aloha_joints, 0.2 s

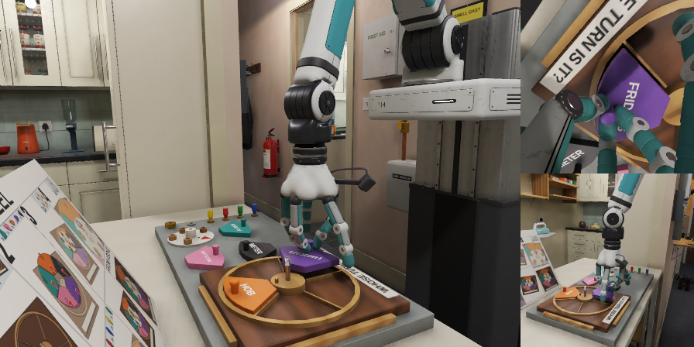R joints -18 46 113 0 21 27, 501 140 86, 0 0 -100, 99 -16 0, 7, tips 0 -10 146, 89 -29 145, 7 10 146, -7 10 146, -90 -29 145. Torso joints 838. Base. Camera 827 670 319, -39 -90 -16, -91 40 -3
[-0.306, 0.801, 1.978, 0.000, 0.361, 0.465, 0.05, 0.000, -0.010, 0.146, 0.089, -0.029, 0.145, 0.007, 0.010, 0.146, -0.007, 0.010, 0.146, -0.090, -0.029, 0.145, 0.838, 0.000, 0.000, 0.000]

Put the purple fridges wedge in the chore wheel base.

[-0.305, 0.806, 1.975, 0.002, 0.359, 0.464, 0.00, 0.000, 0.002, 0.139, 0.089, -0.028, 0.145, 0.000, 0.001, 0.140, 0.000, 0.001, 0.140, -0.090, -0.029, 0.145, 0.838, 0.000, 0.000, 0.000]
